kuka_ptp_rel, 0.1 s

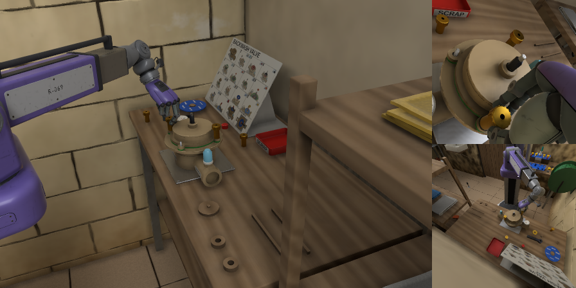R joints -31 86 107 -31 -92 103, 598 227 146, -2 10 -100, 34 -94 -10, 19, tips 15 30 122, 24 64 123, 7 63 123, -8 28 64, -17 31 56. Torso joints 702. Base. Camera 89 -831 694, 48 73 -49, 83 -56 -4

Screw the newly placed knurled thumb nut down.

PTP_REL {A1 0.79, A2 0.11, A3 18.0, A4 3.38, A5 -5.26, A6 10.70}
GRIP(3.9)
